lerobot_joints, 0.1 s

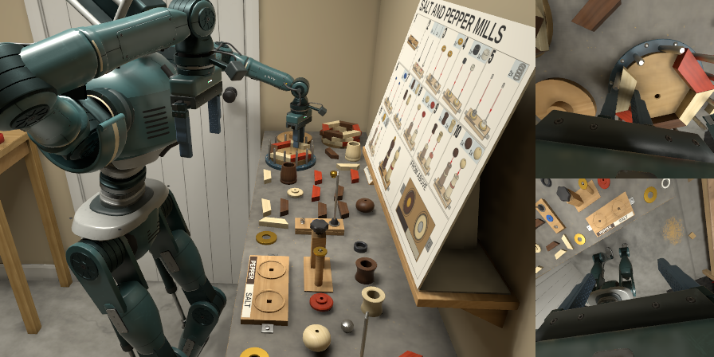R joints 138 52 -100 123 -50 97 -109, 300 -184 366, 0 0 -100, 0 -100 0, 110. L joints 97 100 -116 91 -91 70 -24, 291 600 46, 0 0 -100, -26 -97 0, 23. Torso joints 454. Base. Camera 646 -853 662, -28 85 -45, 95 31 0
{"right_j1.pos": 138.4, "right_j2.pos": 51.6, "right_j3.pos": -100.4, "right_j4.pos": 122.9, "right_j5.pos": -49.9, "right_j6.pos": 97.5, "right_j7.pos": -108.8, "right_grip.pos": 100, "left_j1.pos": 96.9, "left_j2.pos": 99.9, "left_j3.pos": -116.5, "left_j4.pos": 90.7, "left_j5.pos": -91.4, "left_j6.pos": 70.4, "left_j7.pos": -23.9, "left_grip.pos": 21, "t1.pos": 454.1, "forward.pos": 0.0, "left.pos": 0.0, "turn_left.pos": 0.0}

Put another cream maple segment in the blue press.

{"right_j1.pos": 138.4, "right_j2.pos": 51.6, "right_j3.pos": -100.4, "right_j4.pos": 122.9, "right_j5.pos": -49.9, "right_j6.pos": 97.5, "right_j7.pos": -108.8, "right_grip.pos": 100, "left_j1.pos": 96.8, "left_j2.pos": 99.9, "left_j3.pos": -116.5, "left_j4.pos": 90.7, "left_j5.pos": -91.4, "left_j6.pos": 70.4, "left_j7.pos": -24.4, "left_grip.pos": 33, "t1.pos": 454.1, "forward.pos": 0.1, "left.pos": -0.2, "turn_left.pos": 0.0}
